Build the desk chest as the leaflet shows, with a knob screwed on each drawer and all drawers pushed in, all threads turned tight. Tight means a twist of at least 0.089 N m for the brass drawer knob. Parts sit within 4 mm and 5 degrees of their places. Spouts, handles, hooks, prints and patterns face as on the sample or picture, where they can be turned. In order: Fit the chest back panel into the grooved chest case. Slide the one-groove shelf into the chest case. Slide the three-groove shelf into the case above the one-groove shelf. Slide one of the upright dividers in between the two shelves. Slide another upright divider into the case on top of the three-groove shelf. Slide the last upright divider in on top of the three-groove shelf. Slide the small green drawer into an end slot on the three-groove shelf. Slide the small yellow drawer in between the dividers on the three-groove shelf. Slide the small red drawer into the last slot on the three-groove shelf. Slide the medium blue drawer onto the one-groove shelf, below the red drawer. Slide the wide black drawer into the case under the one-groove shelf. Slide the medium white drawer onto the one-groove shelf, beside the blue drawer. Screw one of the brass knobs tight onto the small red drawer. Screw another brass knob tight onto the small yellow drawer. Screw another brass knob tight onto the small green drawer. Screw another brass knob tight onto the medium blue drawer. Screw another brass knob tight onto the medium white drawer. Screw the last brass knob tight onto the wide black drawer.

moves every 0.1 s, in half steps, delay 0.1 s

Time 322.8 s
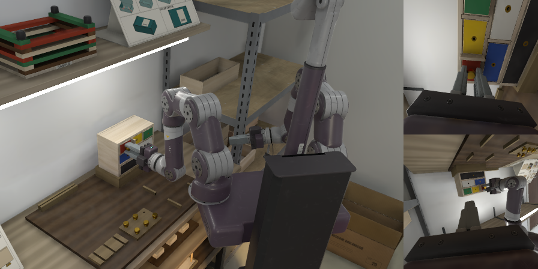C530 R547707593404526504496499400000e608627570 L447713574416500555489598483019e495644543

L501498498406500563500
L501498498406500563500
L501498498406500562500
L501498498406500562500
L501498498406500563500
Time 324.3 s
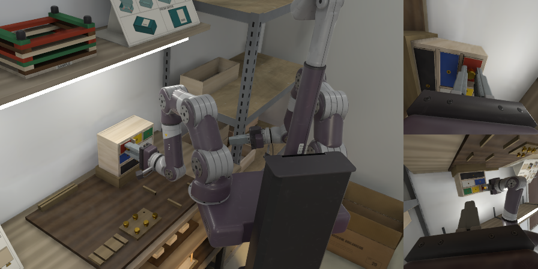C530 R547707593404526504496499400000e608627570 L447713574416500555506401509019e492644548

L501498498408500562500
L503498499406500562500
L503498499406500563500
L501498498412500557500
L501498498444500538500
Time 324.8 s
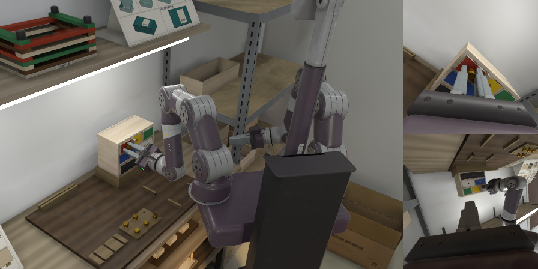C530 R547707593404526504496499400000e608627570 L447713574416499554549456575019e492645549

L501498498479502515500
hold
L501498498500500500500
hold
hold
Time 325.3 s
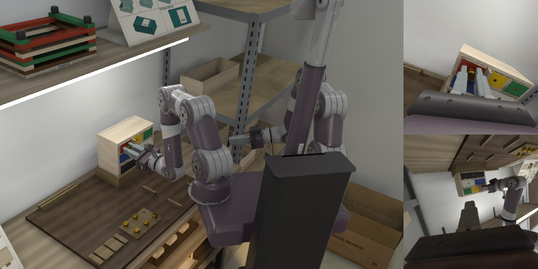C530 R547707593404526504496499400000e608627570 L447713574416499555553475581019e491645550

L503498499538500476510
L503498499576500451507
L501496498594500438500
L501496498592500438500
L501498498594500437500
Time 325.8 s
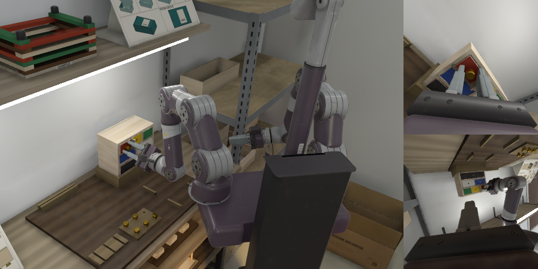C530 R547707593404526504496499400000e608627570 L447713574416499555536424554029e492645549

L501498498594500438500
L503500499594500438500
L503498499594500438500
L501498498594500437500
L501498496592500438500
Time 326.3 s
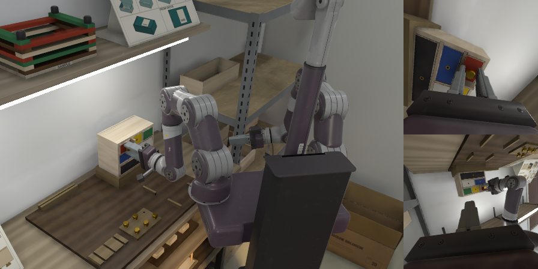C530 R547707593404526504496499400000e608627570 L447713574416499555484405474026e493645547

L501498498594500437500
L501498498594500437500
L501498498594500438500
L501498498594500438500
L503498499594500438500
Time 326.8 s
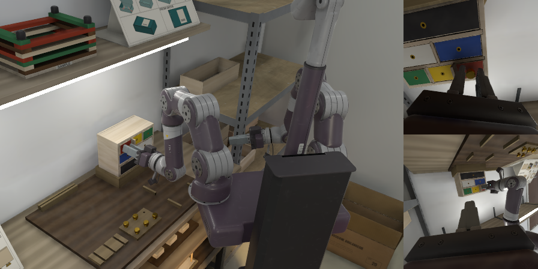C530 R547707593404526504496499400000e608627570 L447713574416499555447475419026e494644546

L503498499594500438500
L501498498594500437500
L501498498594500437500
L501498498594500438500
L503498499594500438500
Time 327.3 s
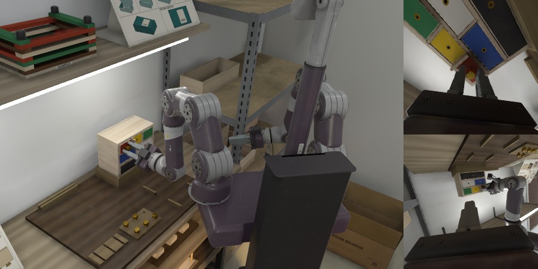C530 R547707593404526504496499400000e608627570 L447713574416500555460569440026e495644544

L501498498594500438500
L501498498594500438500
L501498496594500438500
L501498498594500438500
L501498498594500438500
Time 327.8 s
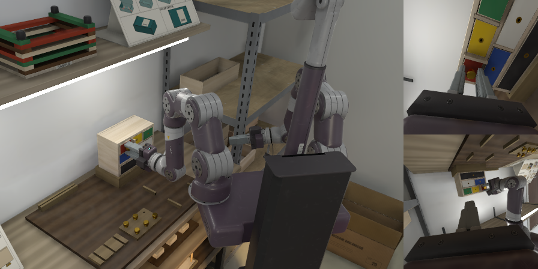C530 R547707593404526504496499400000e608627570 L447713574416499555511598517026e496644542

L503498499594500438500
L503498499594500438500
L501498498582500447490
L501498498518500488500
L501498498451500532500
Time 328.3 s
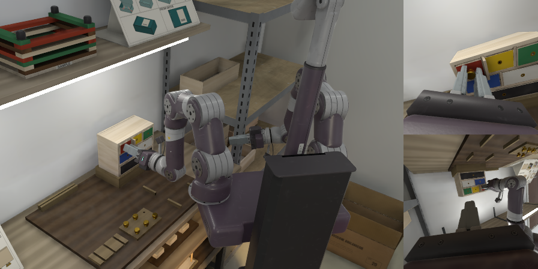C530 R547707593404526504496499400000e608627570 L447713574416499555549544575019e498644539

L501498498414500558500
L501498498406500562500
L501498498406500562500
L501498498406500563500
L501498496407500564500
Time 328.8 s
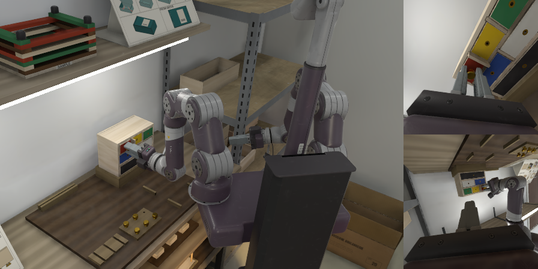C530 R547707593404526504496499400000e608627570 L447713574416500555511598517019e497644541

L501498496406500562500
L501496498406500562500
L501498498406500563500
L501498498406500563500
L503498499406500562500
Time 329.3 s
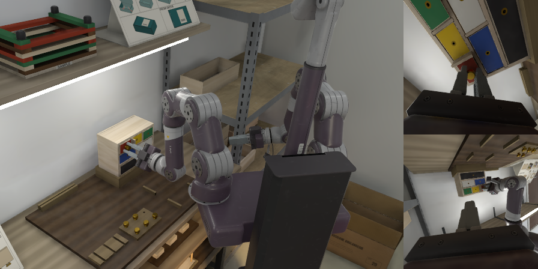C530 R547707593404526504496499400000e608627570 L447713574416499555460569440019e496644543

L503496499406500563500
L501498498408500562500
L501498498406500562500
L501496498406500562500
L503496499406500563500
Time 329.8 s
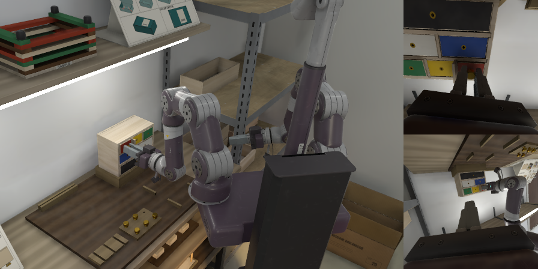C530 R547707593404526504496499400000e608627570 L447713574416500555447475419019e495644544

L503498499406500563500
L503498499406500563500
L501498498406502563500
L501498498408502562500
L501498498406500562500
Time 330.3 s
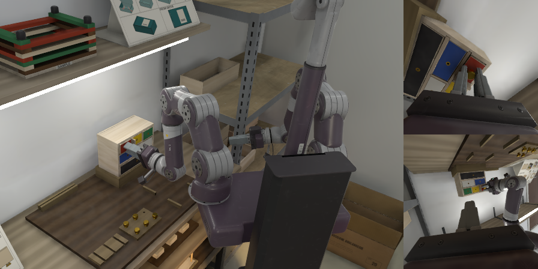C530 R547707593404526504496499400000e608627570 L447713574416499555484405474019e494644546

L503498499406500563500
L503498499406500562500
L501498498406500563500
L501498498406500562500
L501498498406500563500
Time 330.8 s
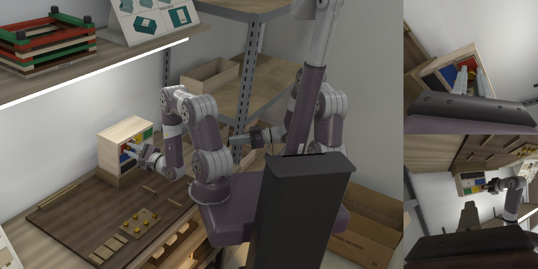C530 R547707593404526504496499400000e608627570 L447713574416499555536424554019e493644548

L501498498412500557500
L501498496444500538500
L503498497477500514500
Le490504515
Le490504515
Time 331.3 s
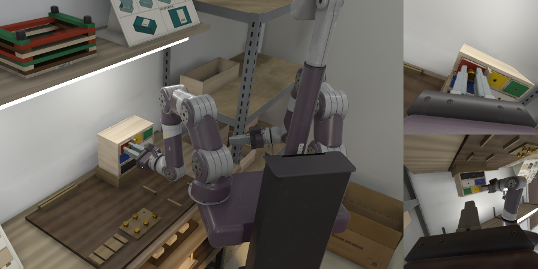C530 R547707593404526504496499400000e608627570 L447713574416500554553475581019e492645549

hold
hold
L501498498538500474507
L501498498576500451500
L501498498594500438500
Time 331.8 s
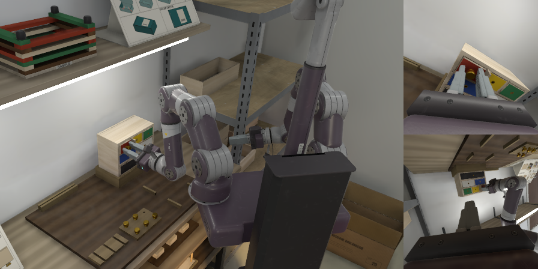C530 R547707593404526504496499400000e608627570 L447713574416500555549455575026e492645550

L501498498594500438500
L501498498594500438500
L501498498594500438500
L501498498594500437500
L501498498594500438500
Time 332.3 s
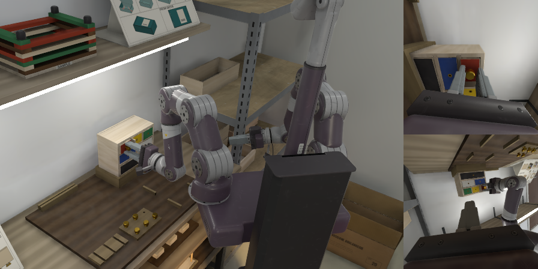C530 R547707593404526504496499400000e608627570 L447713574416499555506400507026e492645548

L503498499594500438500
L503498499594500437500
Re501500498 L501498498594500437500e500498500
L501498498594500438500
L501498498594500437500
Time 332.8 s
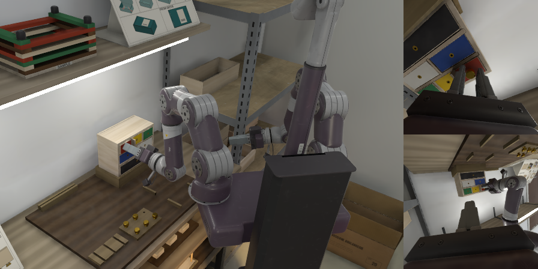C530 R547707593404526504496500400000e608627570 L447713574416499555457439433026e493645547

L501498498592500438500
L501498498594500437500
L503498497594500437500
L503498499594500438500
L501498498594500438500
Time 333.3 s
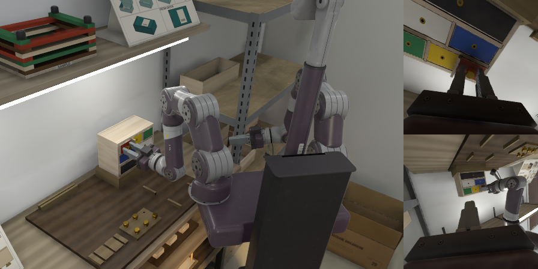C530 R547707593404526504496499400000e608627570 L447713574416500555449535422026e494644546

L501498498594500438500
L501498498594500438500
L501498498594500438500
L501498498594500438500
L501498498594500437500
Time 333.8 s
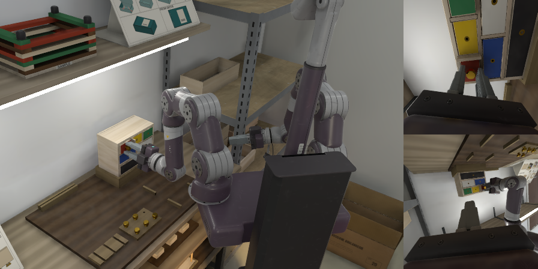C530 R547707593404526504496499400000e608627570 L447713574416499555488598483026e495644544

L503498499594500437500
L501498498594500437500
L501498498594500438500
L501498498594498438500
L503498499582498445490
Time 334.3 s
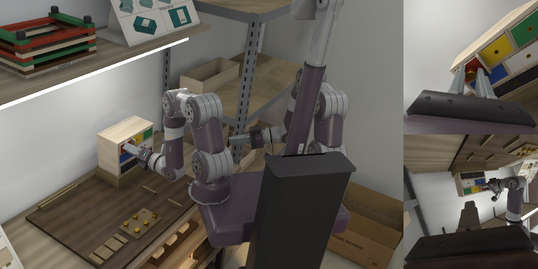C530 R547707593404526504496499400000e608627570 L447713574416499555540569561026e496644542

L503498499520500489500
L501498498452500535500
L501498498414500558500
L501498498406500562500
L501498498406500562500
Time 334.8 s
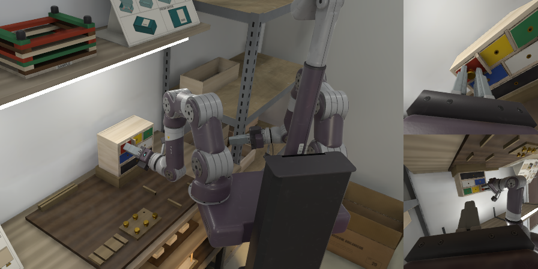C530 R547707593404526504496499400000e608627570 L447713574416499555530582548019e496645542

L501498496406500562500
L501498498406500562500
L501498498406500562500
L501498498406500562500
L503498499406500563500
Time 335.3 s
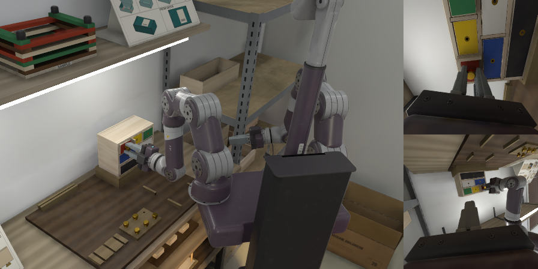C530 R547707593404526504496499400000e608627570 L447713574416499555478592467019e495644543

L503498499406500562500
L501498498406500562500
L501498498406500562500
L501498496406500563500
L501496498406500563500
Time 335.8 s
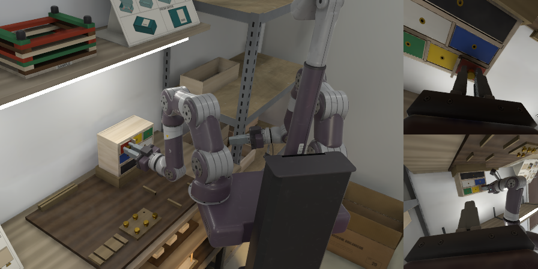C530 R547707593404526504496499400000e608627570 L447713574416499555446516417019e494644545

L501496498406500563500
L501498498406500562500
L503498499406500562500
L503498499408500562500
L501498498406500563500
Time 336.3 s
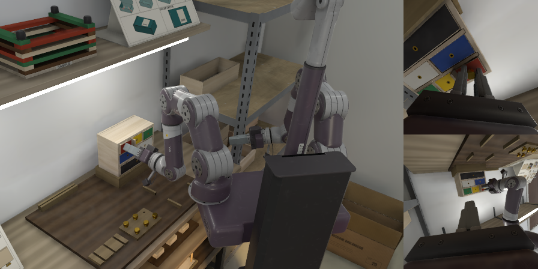C530 R547707593404526504496499400000e608627569 L447713574416500555465424445019e493644547

L501498498406500563500
L501498498406500563500
L501498496406500563500
L503498499406500563500
L503498499404500563500
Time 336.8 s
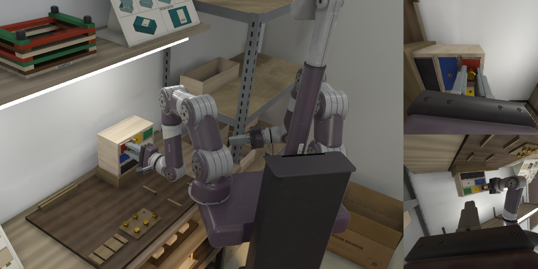C530 R547707593404526504496499400000e608627570 L447713574416499555516404524020e492645548

L503498499404500563500
L501498498403500565500
L501498498412500559500
L501498498444500538500
L501498498476500516500
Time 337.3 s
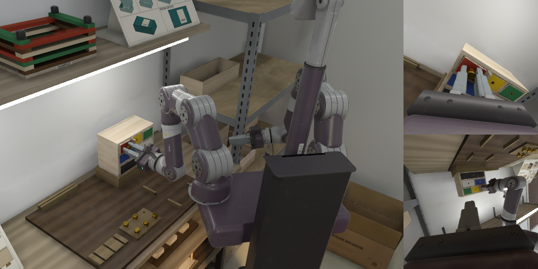C530 R547707593404526504496499400000e608627569 L447713574416500554552469580020e492645549

hold
hold
L498496499
L495496502
hold
L497498501500500500510
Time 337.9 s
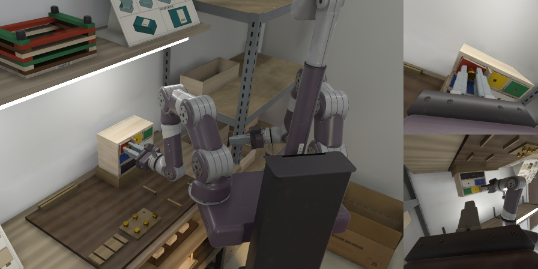C530 R547707593404526504496499400000e608627570 L447713575416500555553474581019e491645549

L500498500500500500507
Le493504508
hold
hold
hold
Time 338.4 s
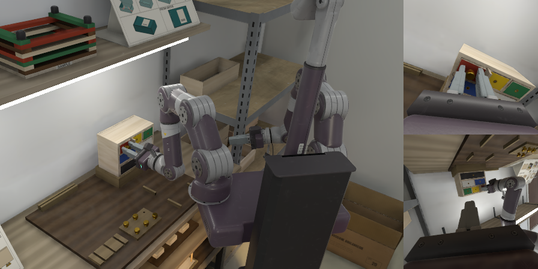C530 R547707593404526504496499400000e608627570 L446713575416500555553474581026e491644550

hold
hold
L512498492
L521498485503500497500
L524498484514500493500
L521498485523500486500
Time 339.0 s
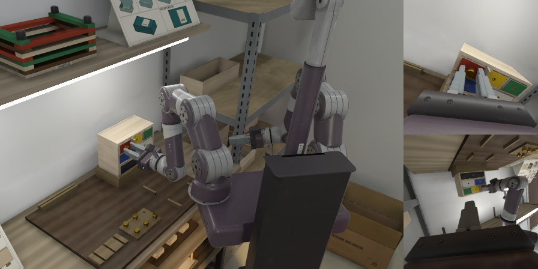C530 R547707593404526504496499400000e608627569 L449713573416500555552472580026e492645550

L519500490528500483500
L517498494532500480474
L514498501532500478500
L510498506532500478500
L508498507532500480500
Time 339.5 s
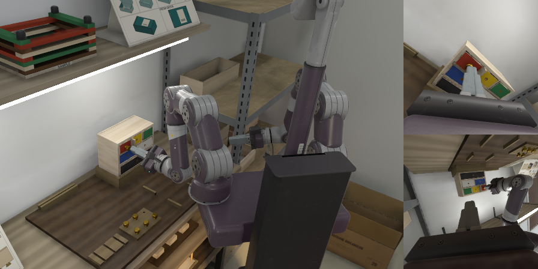C530 R547707593404526504496499400000e608627570 L453713572416499555546444569000e496645551

L507498509532500480500
L509498510532498478500
L510498508532498478500
L510498508532500480500
L507498509532500480500
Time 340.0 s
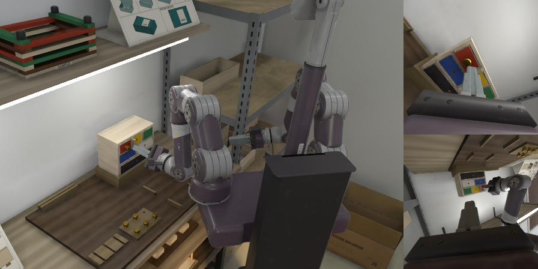C530 R547707593404526504496499400000e608627569 L455713575416499554532419549000e500645553

L507498509532500478500
L507498509532500478500
L503500510529500481500
L498500510526500484500
L493498508517500490500
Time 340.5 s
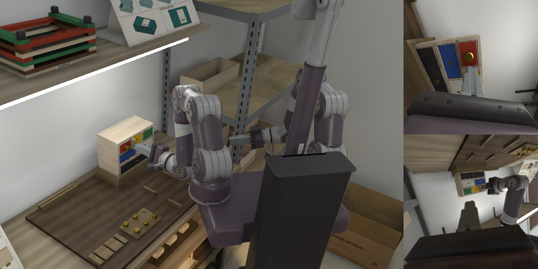C530 R547707593404526504496499400000e608627569 L456713578416499554517404524000e503645553

L491498507509500495500
L489498506
L490498504
hold
hold
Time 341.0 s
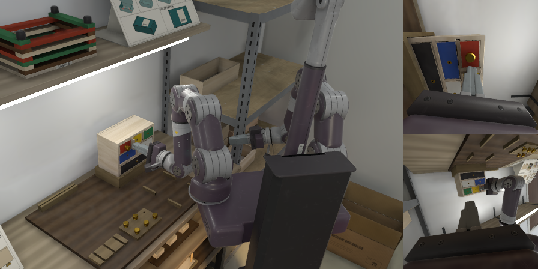C530 R547707593404526504496499400000e608627569 L453713580416499554513402518000e501645553

hold
L495498502
L489498506
L486498507
L486498507
L489498506
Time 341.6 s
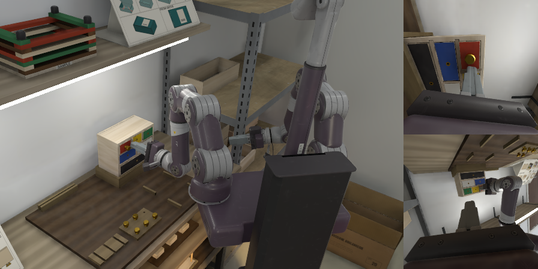C530 R547707593404526504496499400000e608627570 L451713581416498554513402518000e499645552

L494498504
L497498501
hold
hold
hold
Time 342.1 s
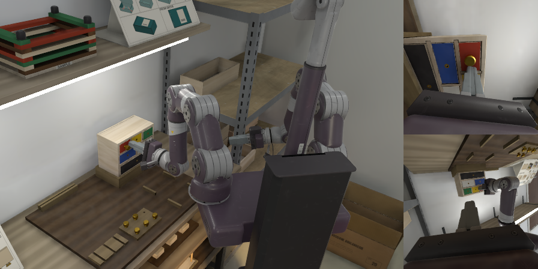C530 R547707593404526504496499400000e608627569 L449713583416499554513403518000e498645552

L509498495
L515498489506500496500
L514498491538500476500
L509498493572500454500
L504498495590500441500
Re501500498 L503498497593500440500e503500499
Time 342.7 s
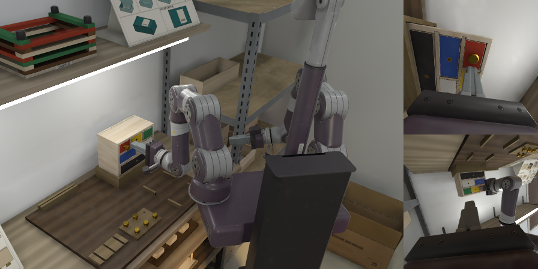C530 R547707593404526504496499400000e608627569 L452713581416498554497400493000e500645552

L503498497593500440500
L504500495591502440500
L504498495593502440500
L504498495593500440500
L505498498593500440500
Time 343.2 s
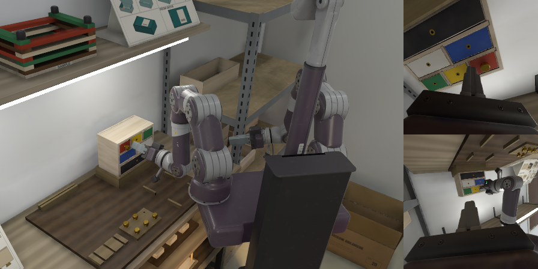C530 R547707593404526504496499400000e608627569 L452713581416499554453453426000e501645551

L505498498591500440500
L503498497593500440500
L504498495593500440500
L504498495592502442500
L504498495593502440500
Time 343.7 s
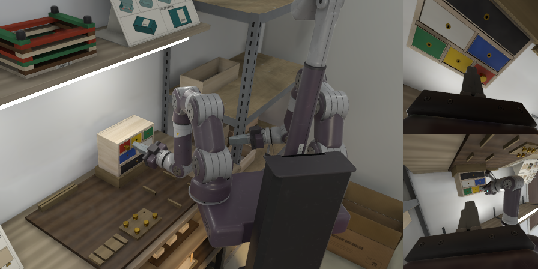C530 R547707593404526504496499400000e608627569 L453713580415499553453548426000e503645548

L504498495593500440500
L504498495593500440500
L505498498593500440500
L506498496587500444500
L514500486556500462500
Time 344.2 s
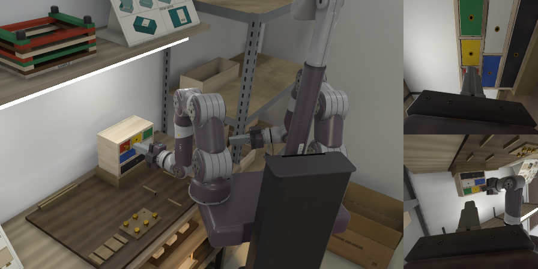C530 R547707593404526504496499400000e608627569 L454713580416499554495600494000e505645546

L517506473520500482538
L507524449496498483500
L492542428486496475500
L487546419483494467500
L491544421482494465500
